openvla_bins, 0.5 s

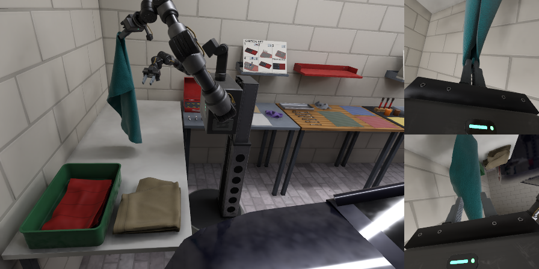R -362 -343 1559, -19 79 -58, 98 15 -11, 40. L -392 -489 1168, -75 27 60, -49 37 -79, 4. Base. Camera 1626, 7 -88 -46

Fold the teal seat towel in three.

97 179 161 136 103 115 93 128 128 128 128 128 128 7 128 128 128
